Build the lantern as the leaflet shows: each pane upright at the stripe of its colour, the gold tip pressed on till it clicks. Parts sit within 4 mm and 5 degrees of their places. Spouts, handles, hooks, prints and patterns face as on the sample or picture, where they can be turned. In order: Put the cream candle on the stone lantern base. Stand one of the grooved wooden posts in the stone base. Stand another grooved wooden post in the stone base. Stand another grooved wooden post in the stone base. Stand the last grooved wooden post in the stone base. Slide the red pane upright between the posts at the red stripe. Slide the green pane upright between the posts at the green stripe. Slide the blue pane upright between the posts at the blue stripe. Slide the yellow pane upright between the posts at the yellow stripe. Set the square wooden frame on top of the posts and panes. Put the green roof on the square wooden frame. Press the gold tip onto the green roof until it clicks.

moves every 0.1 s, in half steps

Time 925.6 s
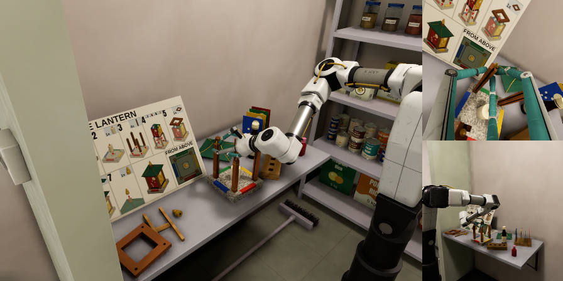C531 R512655507441549564573500568015t500479699i507505699m490505698e614582518

hold
hold
R499502494t500517494i493489496m504492497
R499508494t500528489i480480488m519483489
R501514494t500540482i465471477m533475479
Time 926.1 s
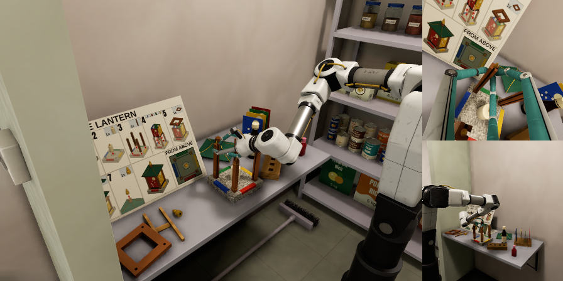C531 R511656507440549564573500568010t500481698i503505697m493505696e613583518

R502518496t500541481i466470476m533473479
R502522498t500540482i470470478m530473480
R502526498t500538483m528473481
R500526498
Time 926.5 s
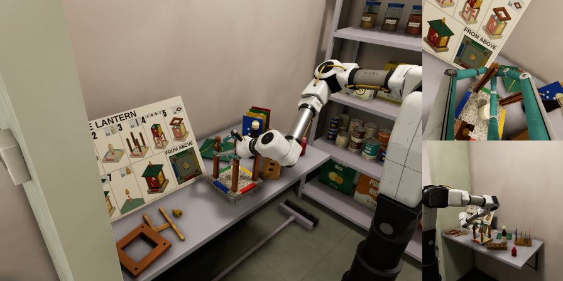C531 R512658507440548564573501568008t500481698i503505697m495505696e613584517

R500526498t500539483m527472482
R502526498
R502528498i471470478m526472482
R502528498
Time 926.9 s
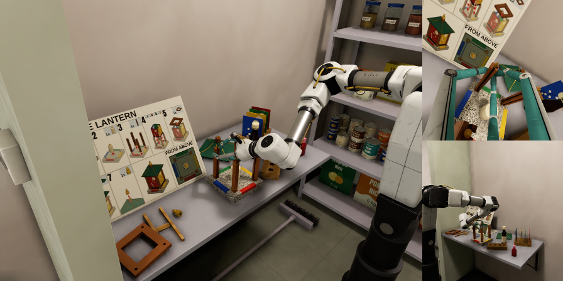C531 R511660507440548564573501568008t500481698i503505697m495505696e613586517

R502528498i472469478m525472482
R504526498i472469479m524472483
R502524498500498496500t500538484i462476474m534478478
hold
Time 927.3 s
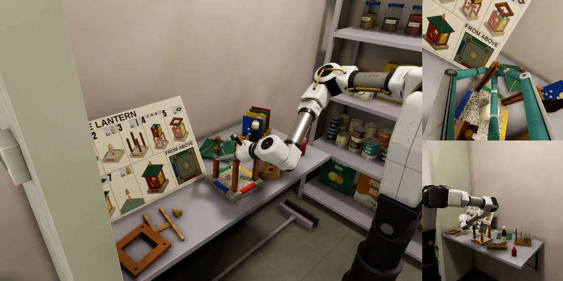C531 R511661507440547564573501568008t500482698i503505697m499506695e613587516

hold
hold
R504506498
R504496498
hold
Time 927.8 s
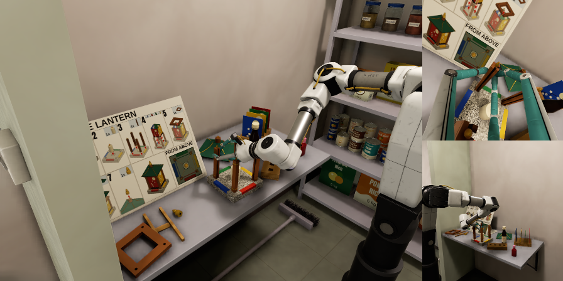C531 R511661507440548564573500569008t500482698i502506697m499507696e613586517

R502496498t500528489i472480482m524482485
Rt500510497i490493495m509493496
Rt500499500i501500500m500501500
Rt500499500m499501500
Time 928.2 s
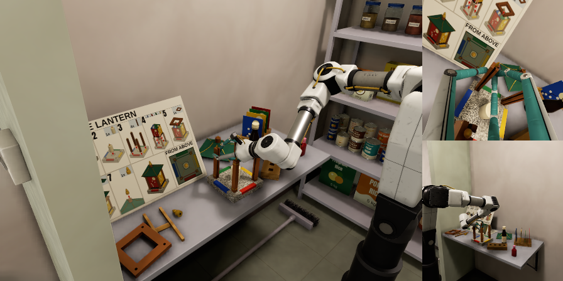C531 R512661507440549564573500569012t500480698i504507698m497508696e613586517

Rt500499500i501500500m499501500
Rt500499500i501500500m499500500
Rt500495500i506502500m494503500
Rt500488501i515506501m486506502
Rt500491501i515506501m485505502
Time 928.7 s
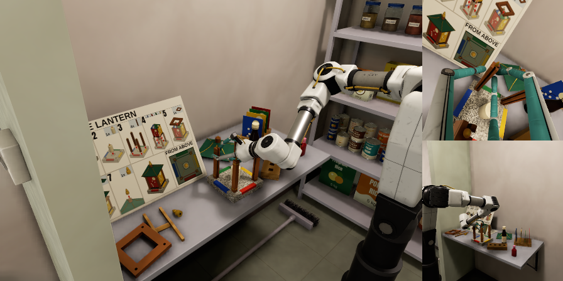C531 R512661507440549564573500569027t500473699i512510698m489511697e613586517

Rt500497501i511504501m489503502
Rt500502500m494501501
Rt500503500m497500501
Rt500503500
hold
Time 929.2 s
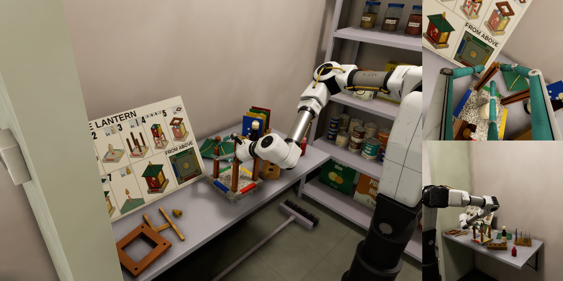C531 R512661507440549564573500569042t500472699i523514699m477514699e613586517

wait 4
R502500498
hold
hold
R509486489
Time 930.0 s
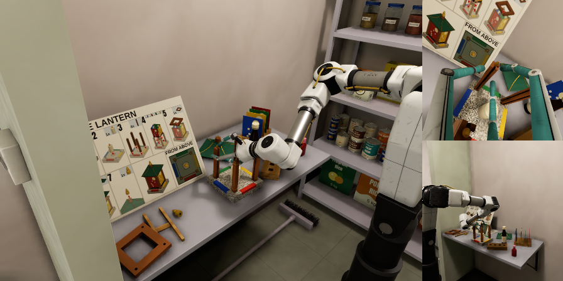C531 R512661507440549564573500569042t500472699i523514699m477514699e613586517

R516472478
R525450468
R529436465
R525420470
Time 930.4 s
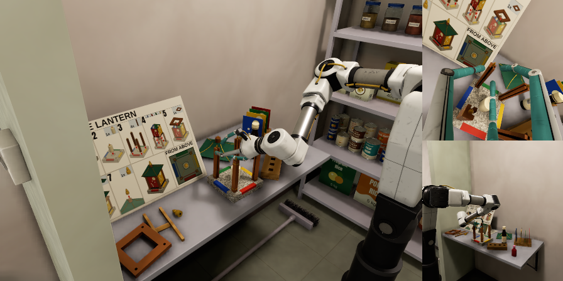C531 R516653502440549564573500569042t500472699i523514699m477514699e614583518

R518410478
R509406487
R503408494
R500424496
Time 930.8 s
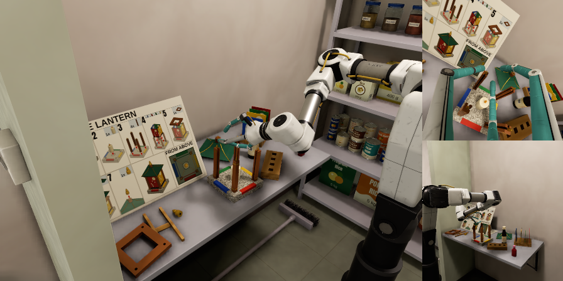C531 R518638500440549564573500569042t500472699i523514699m477514699e616574520

R500446496
R500470496
hold
hold
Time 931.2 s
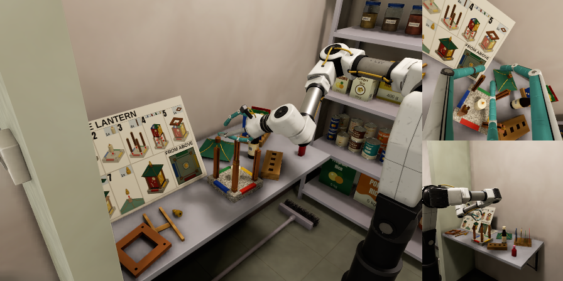C531 R518632500440549564573500569042t500472699i523514699m477514699e616570521

hold
hold
B503495500
B507486500
B513475500
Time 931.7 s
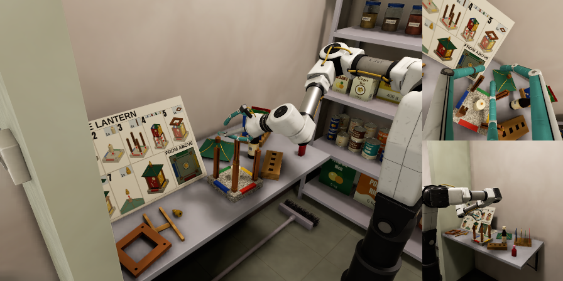C531 R518632502440549564573499569042t500472699i523514699m477514699e617570523

B517464500
B522455500
R511498509 B526448501
B529444501
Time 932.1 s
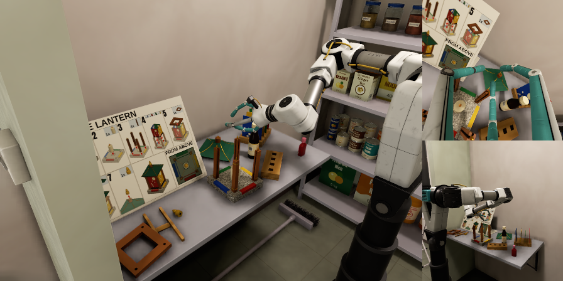C531 R526632520440549564573499568042t500472699i523514699m477514699e625570541

R502498502500500500500 B530440500
R500498496 B531439500
B531439500
B531440500
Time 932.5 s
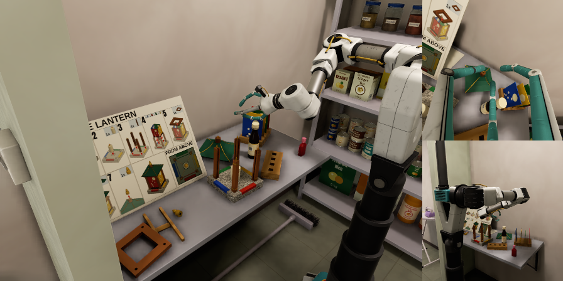C531 R536632546440549564573500569042t500472699i523514699m477514699e634570567

B529443500
B526449501
B522456500
B518464500
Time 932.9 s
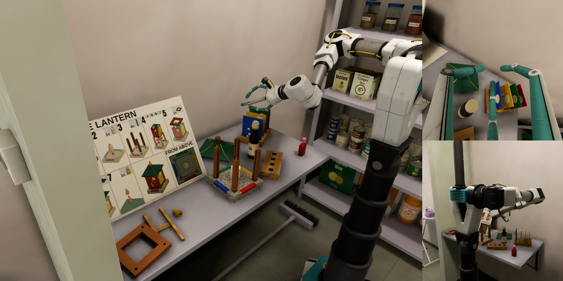C531 R546632572440549564573500569042t500472699i523514699m477514699e643570589

B513474500
B508485500
hold
hold
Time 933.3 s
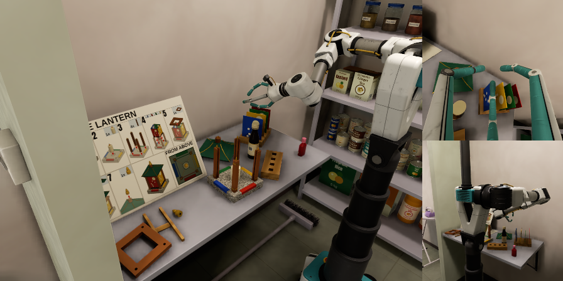C531 R548632577440549564573500569042t500472699i523514699m477514699e644570596

hold
hold
hold
hold
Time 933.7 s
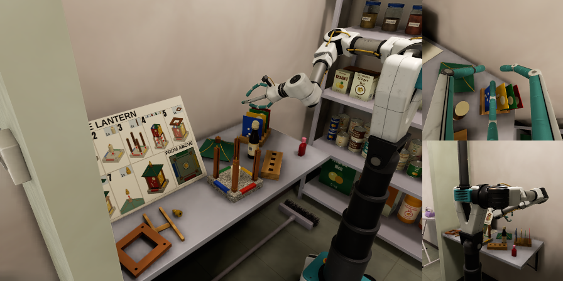C531 R547633576440549564573499569042t500472699i523514699m477514699e645570597

hold
hold
hold
hold
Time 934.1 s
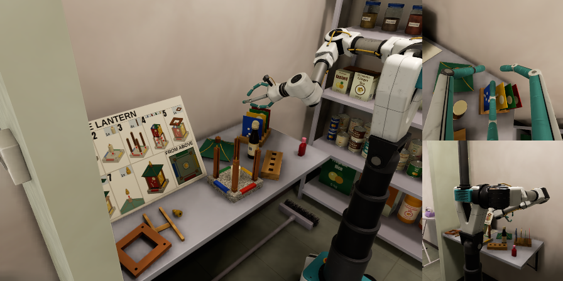C531 R548632577440549564573500569042t500472699i523514699m477514699e646570597

R507502507492506505500t500501500i500499500m501499500
R516504519485512511500t500506500i495496500m505496500
R520506526478520518500t500511500i491494500m510494500
R518504524474524520500t500503499i496498499m505497499
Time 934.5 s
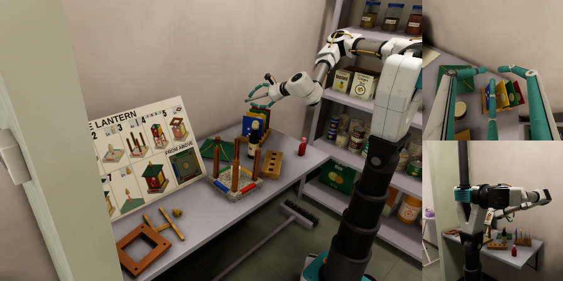C531 R550634580442550564578511562025t500481699i517510699m484509699e650572599

R514504521472526523500t500515495i481489493m519489493
R512502517470526523500t500504500i498499500m502499500
R512504517470526523500t500500502i501501502
R511502515470526523500t500501500i497498500m503499500
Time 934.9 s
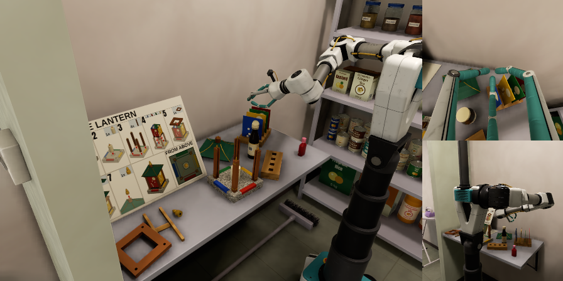C531 R553635584445554563583532546016t500485699i512507698m488507699e655578601

R513504515470526523500t500499501i502501501m498502501
R511502515470526523500m497502501
R514502517470526523500i505503502
R512502517470524523500
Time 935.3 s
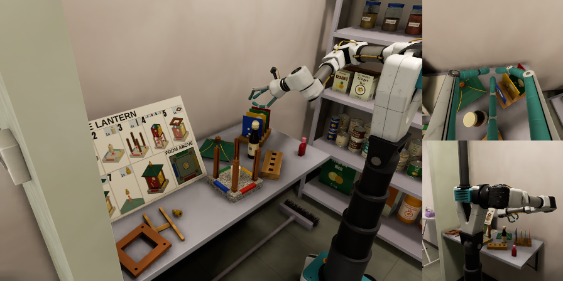C531 R555636587447558561583550525018t500485700i513508699m487508699e660583602

R512502517470524523500
R512502517470526523500
R514502517470526523500
R514504517470526523500
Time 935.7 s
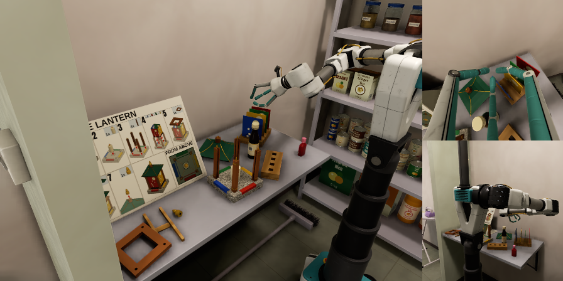C531 R557637590447562558577564502018t500485700i513508699m487508699e666588603

R514504517470526523500
R512502517470526523500
R512502517470526523500
R514502517470526523500
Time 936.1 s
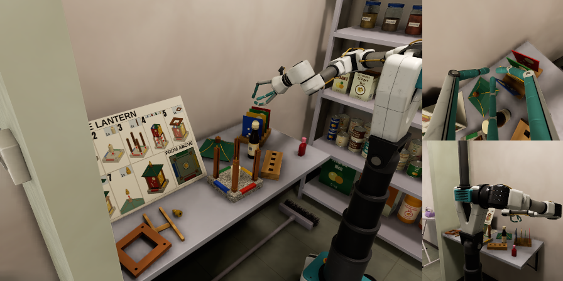C531 R560638594448565554566572478018t500485700i513508699m487508699e672592603

R514504517470526523500
R514504517470526523500
R512502517470526523500
R514504517470526523500
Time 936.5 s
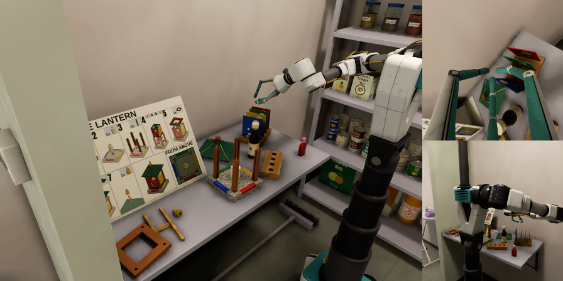C531 R562639597447568550551573455018t500485700i513508699m487508699e679596603

R514502517470526523500
R514504519472526523500
R514502519470526525500
R514504517470526525500
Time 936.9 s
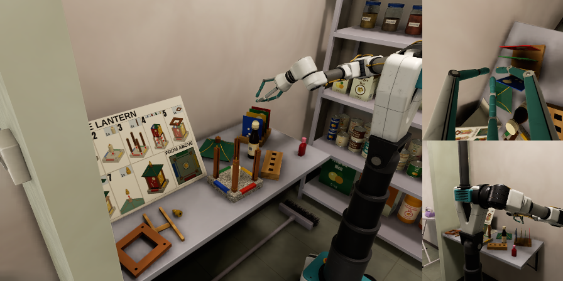C531 R564640600445569547532569435018t500485700i513508699m487508699e685600603

R514504517470526523500
R514504517470526523500
R514502519470526523500
R514504517470526523500
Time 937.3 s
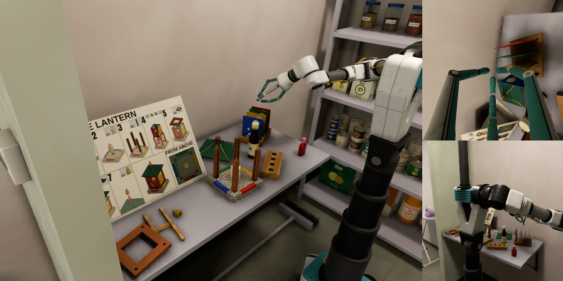C531 R566641604442569543511559420018t500485700i513508699m487508699e692604602

R514504517470526523500
R513504515470524523500
R514506517470526523500
R514504517470526523500
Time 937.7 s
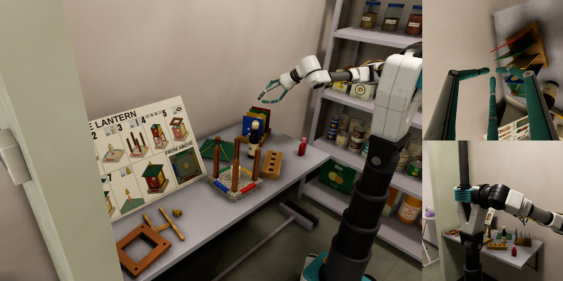C531 R569642607439569539491543410018t500485700i513508699m487508699e699607600

R514506517470526523500
R514506517470526523500
R514506517470526523500
R514506517470526523500
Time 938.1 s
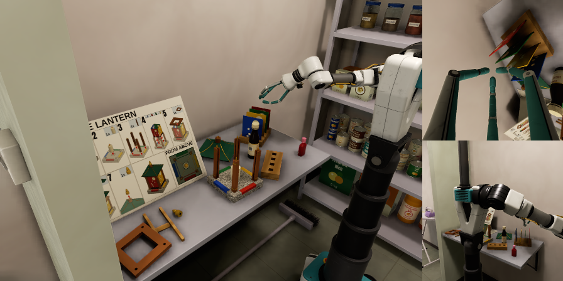C531 R571644610435567536472523407018t500485700i513508699m487508699e705610598

R514510519472526523500
R516514521472524523500
R516522523478520518500
R516530527483514514500
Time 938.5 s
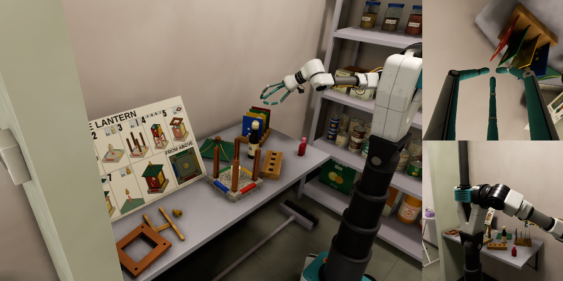C531 R573646613432565535458506409018t500485700i513508699m487508699e711613595

R508536519491508507500
R501536512
R496524500
hold
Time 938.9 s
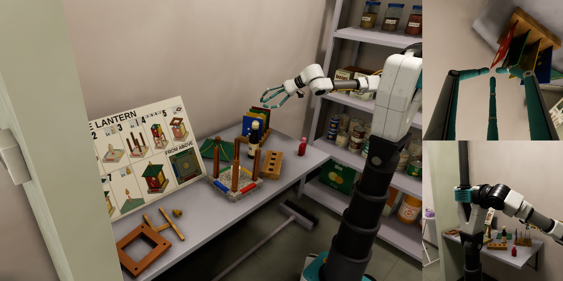C531 R574652617432564535455500411018t500485700i513508699m487508699e713615593

hold
hold
R496514496502500500500
R492530499504500498500
R490544499504498498500
